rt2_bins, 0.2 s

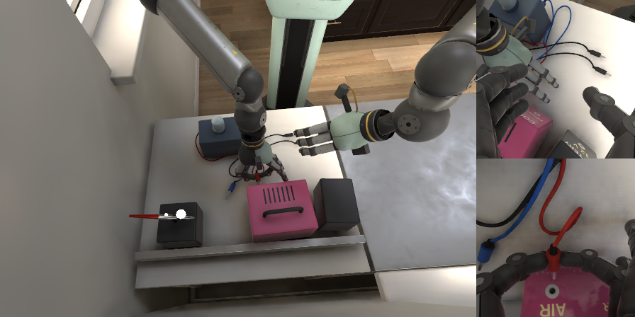R 640 -97 785, 25 12 -96, -34 94 3, 8, tips 0 -15 128, 23 80 145, 0 10 130, -23 77 145. L 587 30 955, -29 -57 -77, -63 72 -29, 60, tips 0 40 145, 23 -38 146, 0 -38 147, -23 -38 147. Base. Camera 940 -75 1470, -46 -12 -88, -15 99 -6

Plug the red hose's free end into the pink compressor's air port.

0 129 128 130 129 126 125 255 128 128 128 128 128 128 128 128 128 128 128 128 128 128 128 128 128 128 133 128 128 128 128 128 128 128 128 128 128 128 128 128 128 128
